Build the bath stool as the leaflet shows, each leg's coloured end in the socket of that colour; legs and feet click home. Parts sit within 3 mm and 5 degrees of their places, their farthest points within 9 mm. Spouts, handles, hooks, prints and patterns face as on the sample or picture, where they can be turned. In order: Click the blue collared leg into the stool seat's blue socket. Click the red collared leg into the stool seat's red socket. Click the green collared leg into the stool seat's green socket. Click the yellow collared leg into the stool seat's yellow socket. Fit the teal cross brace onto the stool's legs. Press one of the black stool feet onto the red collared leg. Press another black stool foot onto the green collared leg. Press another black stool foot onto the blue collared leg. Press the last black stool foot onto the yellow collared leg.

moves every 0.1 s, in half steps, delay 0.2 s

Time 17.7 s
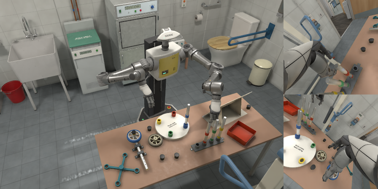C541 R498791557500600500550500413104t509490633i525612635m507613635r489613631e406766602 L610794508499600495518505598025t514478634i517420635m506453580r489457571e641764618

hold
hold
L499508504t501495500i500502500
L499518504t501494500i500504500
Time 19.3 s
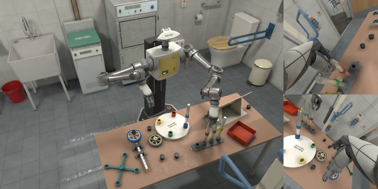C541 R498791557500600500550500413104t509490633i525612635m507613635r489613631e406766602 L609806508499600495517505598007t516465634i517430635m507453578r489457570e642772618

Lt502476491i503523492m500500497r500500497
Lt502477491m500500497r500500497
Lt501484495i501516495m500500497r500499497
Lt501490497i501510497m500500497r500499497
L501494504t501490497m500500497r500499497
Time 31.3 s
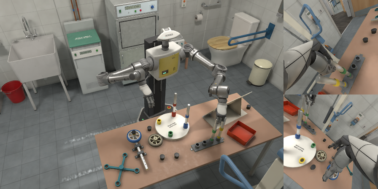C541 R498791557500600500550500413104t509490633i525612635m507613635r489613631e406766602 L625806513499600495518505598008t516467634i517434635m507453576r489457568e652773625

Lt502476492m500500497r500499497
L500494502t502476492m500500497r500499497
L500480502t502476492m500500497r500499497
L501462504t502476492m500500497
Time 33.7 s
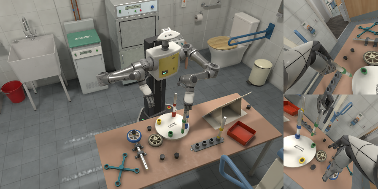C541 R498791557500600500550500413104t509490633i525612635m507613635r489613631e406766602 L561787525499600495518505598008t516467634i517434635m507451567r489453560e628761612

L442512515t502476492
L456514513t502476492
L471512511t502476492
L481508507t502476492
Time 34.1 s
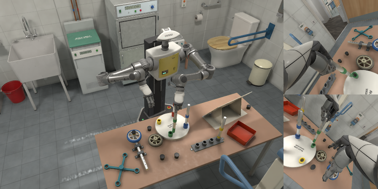C541 R498791557500600500550500413104t509490633i525612635m507613635r489613631e406766602 L546789528499600495518505598008t516467634i517434635m507451567r489453560e620762609

Lt502476492
Lt502476492
Lt502476492
Lt502476492
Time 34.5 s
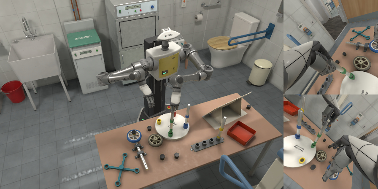C541 R498791557500600500550500413104t509490633i525612635m507613635r489613631e406766602 L543791529499600495518505598008t516467634i517434635m507451567r489453560e618763609

L501498504t502476492
L501500506t502476491
L499506508t502476491
L499514508t502476492
L501518506t502476492
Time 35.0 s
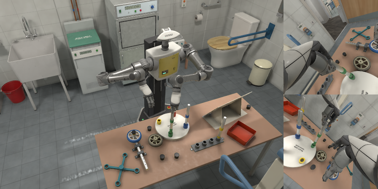C541 R498791557500600500550500413104t509490633i525612635m507613635r489613631e406766602 L543792529499600495518505598008t516467634i517434635m507451567r489453560e618763609

L501512504t502476492
L500504502t502476492
Lt502476492e496494499
Lt502476492
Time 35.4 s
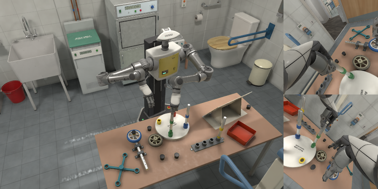C541 R498791557500600500550500413104t509490633i525612635m507613635r489613631e406766602 L542795530499600495518505598008t516467634i517434635m507451567r489453560e619765609

L503496504t502476492
Lt502476491
Lt502476491
L500504502t503466485i506533484m500500501
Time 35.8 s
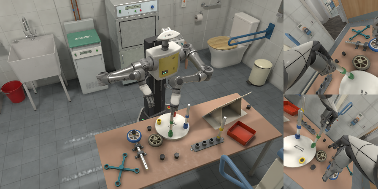C541 R498791557500600500550500413104t509490633i525612635m507613635r489613631e406766602 L542795530499600495518505598008t516467634i517434635m507451567r489453560e619764609

L498514502t504462483i507537481
L498526502t504461482i507538480
L498532502t504461482i507538480
L500532502t504461482m500500499
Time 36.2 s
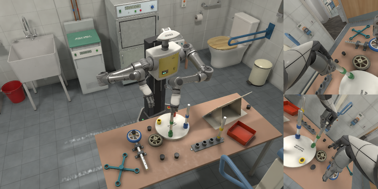C541 R498791557500600500550500413104t509490633i525612635m507613635r489613631e406766602 L542797529499600495518505598008t516467634i518434635m507451568r489453560e619766609

L501528504t504461482
L501520504t504461482
L501518504t504462482
Lt504462482
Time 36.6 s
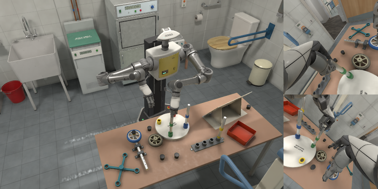C541 R498791557500600500550500413104t509490633i525612635m507613635r489613631e406766602 L542802529499600495518506598007t516466634i517434635m507451567r489453560e619770609

L500508502t504462482
L500502502t504462483
L500498502t504462483
L501496504t504462482
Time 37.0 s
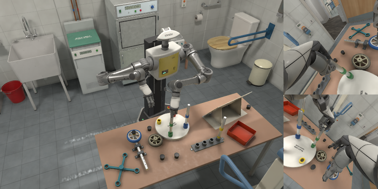C541 R498791557500600500550500413104t509490633i525612635m507613635r489613631e406766602 L542803529499600495518506598007t516466634i517434635m507451567r489453560e619770609

L501496504t504462482
Lt504462482
Lt504462482
L501496504t504462482
Lt502479493i504521492
L501500504t500501500i500501500
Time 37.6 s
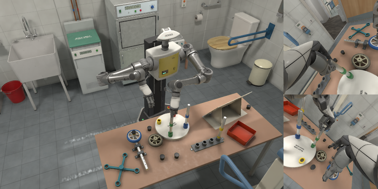C541 R498791557500600500550500413104t509490633i525612635m507613635r489613631e406766602 L542802529499600495518505598008t516466634i517434635m507451567r489453560e619769609

Li500499500
hold
Lt500500499i500500499
Lt500501500
Lt499504500i499496500m500500501
Lt499508500i500492500m500500502r500502505
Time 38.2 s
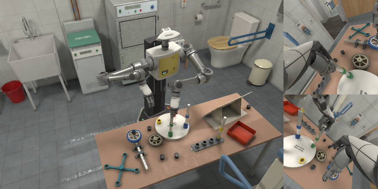C541 R498791557500600500550500413104t509490633i525612635m507613635r489613631e406766602 L542803529499600495518505598011t515469633i517431635m507451567r489453560e619770609

Lt499509500i500489500m500501507r500503507
L500496502r500503507
R499484504 L500482502i500497500m499500507r500501506
R495464505498500498500 L501464504m499500506
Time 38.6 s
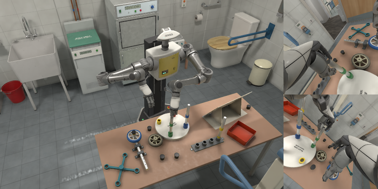C541 R498791557500600500550500413104t509490633i525612635m507613635r489613631e406766602 L542803529499600495518505598025t514478634i516421635m507452573r489456567e619770609

R473448506496504499500 L505436503m500501505
R445444509496510499500 L509414503e498446498
R415460511498516498500 L538420500498504500500e523450506
R397482512498518498500 L574444496
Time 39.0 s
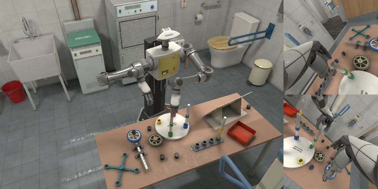C541 R493782557501600498547498412104t509490633i525612635m507613635r489613631e405769603 L543792529499600495518505598026t514479634i517420635m507453579r489456571e619763609

R401496512498518500500e482574553 L604474492500506500500r500500501
R414498510498514502500e477542562 L616490490502506502500
R438498508498510502500e482520551 L618498489500506502500
R457500507498506502500e491512534 L616498490500506500500
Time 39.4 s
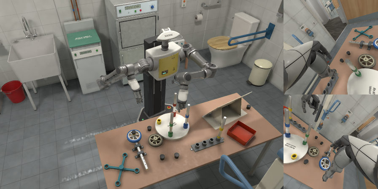C541 R473780559503600496536495407104t509490633i525612635m507613635r489613631e402784613 L561784527499600495522506597026t514479634i517420635m507453580r489456571e631759613

R475500506 L614496490
R485500504 L616498490500504500500
R492498503 L614500492500506500500
L616498492500506500500
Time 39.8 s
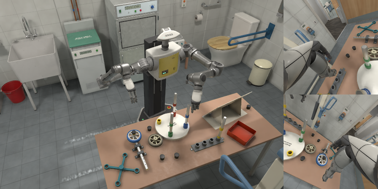C541 R467780559502600495534495406104t509490633i525612635m507613635r489613631e400786618 L584784525498600495525506597026t514479634i517420635m507453580r489456572e644761619

L614498490500506500500
L614498490500504500500
L614498490500504500500
L616498492500504498500
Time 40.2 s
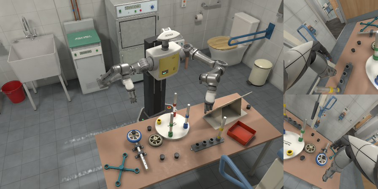C541 R466780559502600495534495406104t509490633i525612635m507613635r489613631e400786618 L608784522498600495529505595026t514479634i517420635m507453580r489456572e653762625

L616500492500506498500
L612506492498506500500
L590520492498504500500
L564538496
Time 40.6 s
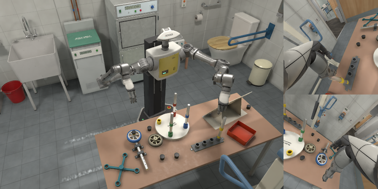C541 R466780559502600495534495406104t509490633i525612635m507613635r489613631e400786619 L631785520497600495533506594026t514479634i517420635m507453580r489456572e657762629

L534540499
L514530502
L503520504
L501512504e500500498
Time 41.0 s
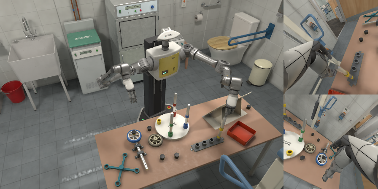C541 R466780559502600495534495406104t509490633i525612635m507613635r489613631e400786619 L640792519498600495534506594026t514479634i517420635m507453580r489456572e658765629

L501506504
L501500504
hold
hold
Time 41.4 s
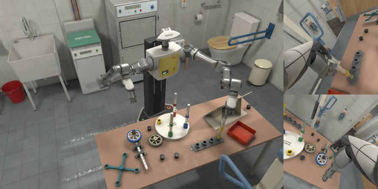C541 R466780559502600495534495406104t509490633i525612635m507613635r489613631e400786618 L640794519498600495534506594026t514479634i517420635m507453580r489456572e659766630

hold
hold
R501496506
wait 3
L500508502t500498500i499502500
L501520504t501496500i500504500
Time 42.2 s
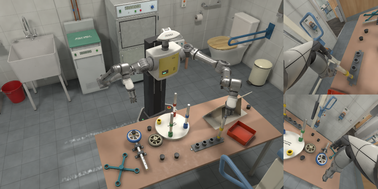C541 R466780560502600495534495406104t509490633i525612635m507613635r489613631e400786618 L640794519498600495534506594026t514479634i517420635m507453580r489456572e659766630

L501534504i500504500
L503540504t500497500i500505500
L501540504t501497500i500504500
L501532504i500505500
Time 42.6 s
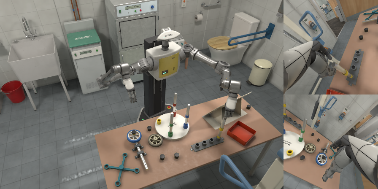C541 R466780560502600495534495406104t509490633i525612635m507613635r489613631e400786618 L640801519498600495534506594020t514475634i516425635m507453580r489456572e659769630

L500520502t500497500i500505500
L500512502t500497501i500505500
Li500505500
Lt500496500i500505500
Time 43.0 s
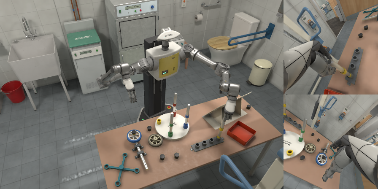C541 R466780560502600495534495406104t509490633i525612635m507613635r489613631e400786618 L640806519498600495534506594014t515472634i516430635m507453580r489456572e659772631

Lt501495500i501505500
L501498504t500498499i500502499
Lt501490497i502510496m500500499r500500498
Lt502481494i503518493m500500497r500500497
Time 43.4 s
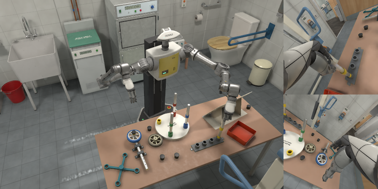C541 R466780560502600495534495406104t509490633i525612635m507613635r489613631e400786618 L640806519498600495534506594010t515470635i517433636m507453580r489456572e659773631

Lt502475492i504523491m500500496r500500497
Lt502476492r500500497
Lt502476492m500500497r500500497
Lt502476492m500500497r500500497
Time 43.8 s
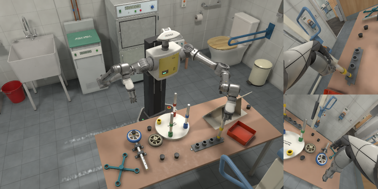C541 R466780560502600495534495406104t509490633i525612635m507613635r489613631e400786618 L640806519498600495534506594008t515469634i517435635m507453576r489456568e659773631

L501494504t502476492m500500497r500499497
L501482504t502476492m500500497r500499497
L499462504t502476492m500500497r500499497
L499436504t502476492m500500497r500499497
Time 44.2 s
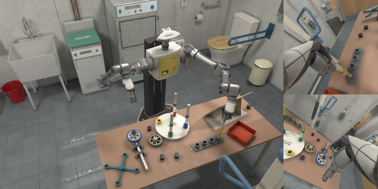C541 R466780560502600495534495406104t509490633i525612635m507613635r489613631e400786618 L640805519498600495534506594008t515468634i517435635m507453573r489456564e659772631

L501416504t502476492m500500497
L499420504t502476492m500499498r500499498
L495440505t502476492m500499498r500499499
L483468507t502476492m500499499
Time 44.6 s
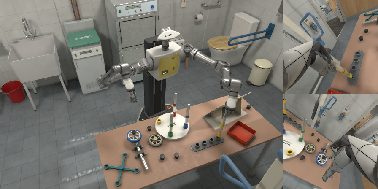C541 R466780560502600495534495406104t509490633i525612635m507613635r489613631e400786619 L640791519498600494534506594008t515468634i517435635m507453569r489454561e658764630

L471486511t502476492
L458496515t502476492
L446498519t502476492e502502502
L429498523502502500500t502476492
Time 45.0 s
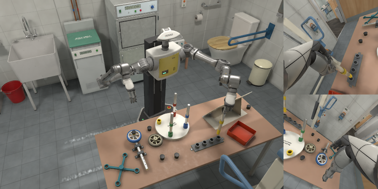C541 R466780560502600495534495406104t509490633i525612635m507613635r489613631e400786618 L634787520498600495533506594009t515468634i517435635m507452568r489454560e659763630

L417498527t503476492
L402498532t503476492
L394498533t503476492
L388498534t503476492
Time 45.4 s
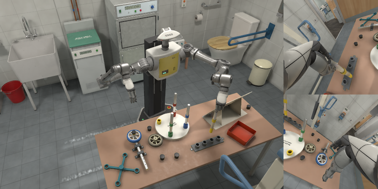C541 R466780560502600495534495406104t509490633i525612635m507613635r489613631e400786619 L618787525498600495534505594009t515468634i517435635m507452568r489454560e658764630

L386498534t503476492
L384498535t503476492e470496476
L386498536t503476492
L387496540t503476492
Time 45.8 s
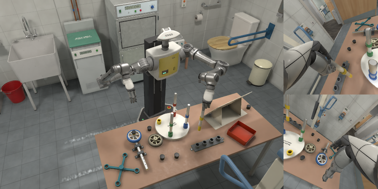C541 R466780560502600495534495406104t509490633i525612635m507613635r489613631e400786619 L595787531498600495534505594009t515468634i517435635m507452568r489454560e654765626

L389498542t503476492
L390498544t503476492
L390498546t503476492
L390496550t503476492
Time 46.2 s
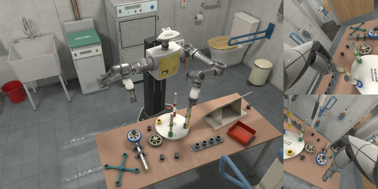C541 R466780560502600495534495406104t509490633i525612635m507613635r489613631e400786619 L571787539498600495534505594009t515468634i517435635m507452568r489454560e646764621

L393498553t503476492
L393498555t503476492
L396498557t503476492
L404498556t503476492e441488475
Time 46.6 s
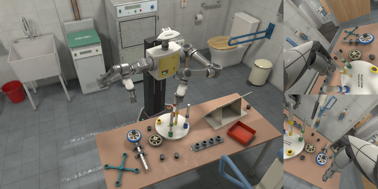C541 R466780560502600495534495406104t509490633i525612635m507613635r489613631e400786618 L549787549498600495534505594009t515468634i517435635m507452568r489454560e635763615

L411498553t503476492
L424502546t503476492
L435506539t503476492
L450512530t503476492
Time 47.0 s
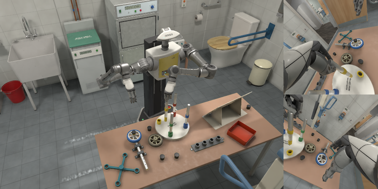C541 R466780560502600495534495406104t509490633i525612635m507613635r489613631e400786618 L530788559498600495534505594009t515468634i517435635m507452568r489454560e624761610

L460514527t503476492
L473512519t503476492
L484508513t503476492
L493502507t503476492
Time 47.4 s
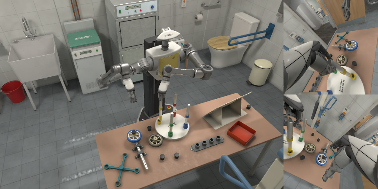C541 R466780560502600495534495406104t509490633i525612635m507613635r489613631e400786618 L522790564498600495534505594009t515468634i517435635m507452568r489454560e617763608

Lt503476492
L501498504t503476492
Lt503476492
Lt503476492
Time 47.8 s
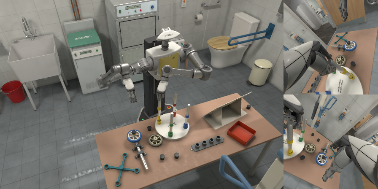C541 R466780560502600495534495406104t509490633i525612635m507613635r489613631e400786618 L521791564498600495534505594009t515468634i517435635m507452568r489454560e616763608

Lt503476492
L502500502t503476492
L504504499t503476492
L504510499t503476492
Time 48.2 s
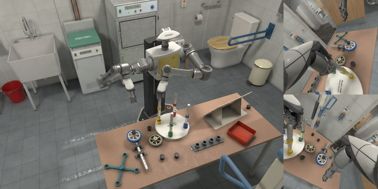C541 R466780560502600495534495406104t509490633i525612635m507613635r489613631e400786618 L520791564498600496534505594009t515468634i517435635m507452568r489454560e616763608

L502516502t503476492
L501516504t503476492
L501510504t503476492
Lt503476492
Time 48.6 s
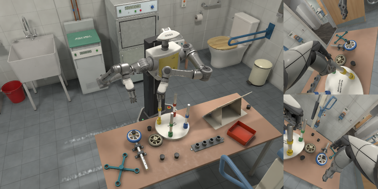C541 R466780560502600495534495406104t509490633i525612635m507613635r489613631e400786618 L521794564498600496534505594009t515468634i517435635m507452568r489454560e617765608

Lt503476492
Lt503476492
L501502504t505466486i506531485
L499514504t505462483i507535481
L499526504t505461483i507536481
